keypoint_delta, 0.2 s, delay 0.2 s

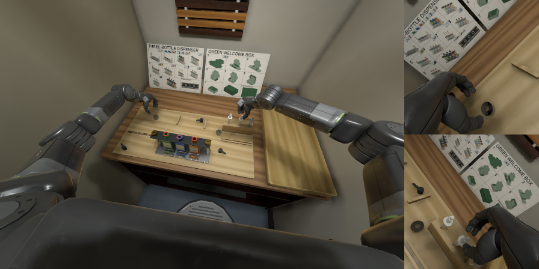R 214 525 492, 0 100 0, -19 0 98, 24, tips 14 28 124, 24 66 125, 6 67 125, -10 41 66, -22 39 59. L -306 592 601, 0 100 0, -38 0 -92, 48, tips 15 -16 124, 24 -78 125, 6 -78 125, -10 -40 66, -21 -39 59. Base. Camera 689, 0 82 57, 100 0 0

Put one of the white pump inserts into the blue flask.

R500518500498501507501500495t501503500i500496500m500495500r500500500l500500499 L500500500498500495502500504t499500500i500499500m500500500r500500500l500500500 B500500500
